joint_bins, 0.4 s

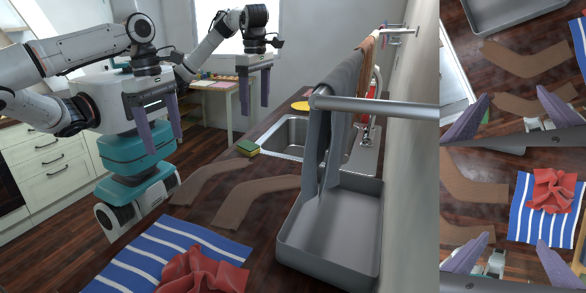R joints 129 43 -93 112 -60 99 -113, 370 -162 1180, 10 0 -99, 8 -100 1, 94. L joints 139 23 -122 82 -46 90 -144, 470 144 1191, 0 0 -100, -16 -99 0, 94. Torso joints 397. Base. Camera 823 -566 1444, -52 73 -44, 83 55 -6

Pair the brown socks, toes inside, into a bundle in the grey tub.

112 109 125 152 122 100 147 145 129 171 127 200 104 107 120 146 128 128 128 128
